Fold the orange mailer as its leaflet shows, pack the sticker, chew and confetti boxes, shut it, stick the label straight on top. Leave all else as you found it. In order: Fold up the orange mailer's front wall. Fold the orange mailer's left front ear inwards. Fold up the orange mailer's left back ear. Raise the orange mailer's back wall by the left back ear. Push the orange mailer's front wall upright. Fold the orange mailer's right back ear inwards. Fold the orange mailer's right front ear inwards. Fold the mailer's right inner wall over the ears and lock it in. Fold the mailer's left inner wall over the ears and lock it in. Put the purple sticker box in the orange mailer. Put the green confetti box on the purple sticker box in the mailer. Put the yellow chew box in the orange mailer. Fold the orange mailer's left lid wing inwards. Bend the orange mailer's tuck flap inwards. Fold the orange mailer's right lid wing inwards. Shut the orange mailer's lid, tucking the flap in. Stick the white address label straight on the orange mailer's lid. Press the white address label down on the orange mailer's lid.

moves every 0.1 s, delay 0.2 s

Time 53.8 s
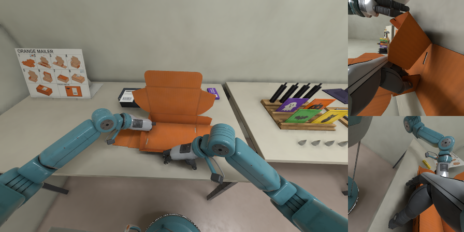C547 R508614295500600500403500523096t515488623i522605625m504606625e587599259 L470615342506575565400500509000t515461624i522449626m505448625e395587265 E505547

R501492514 L498506497515498499500
L499506498513499499500
R500500501m500501500 L499506500510499500500
R500498500 L499507500509499500500
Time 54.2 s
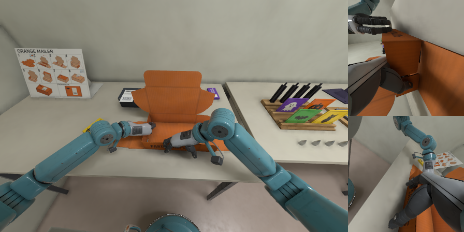C547 R509609302500600500403500523096t515488623i522605625m504606625e585595266 L470615341506560580400500507000t516461624i522449626m505448626e394590256 E505547

R503487495 L499508500508500500500
R507475491t500501500m500499500 L499509500507500500500
R515474497501502501500
R523479507502504501500t500502501i499499500m500498500 L498511499504500501500t500480492i498514494m500507496
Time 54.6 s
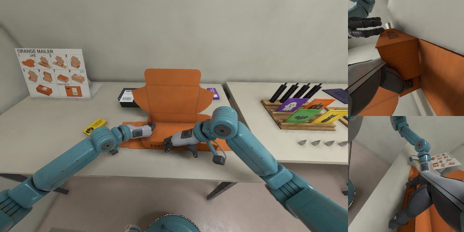C547 R509605301500600500403500523096t515488623i522605625m504606625e585595266 L470614341506551586400501507000t517461624i522449626m505448626e394592252 E505547

R532487520503506502500
R538494530503507502500t500503501i500498500m500497500
R541498534504508502500t500502501 L499511499
R541498535504509502500t500503500i500502499m500497500
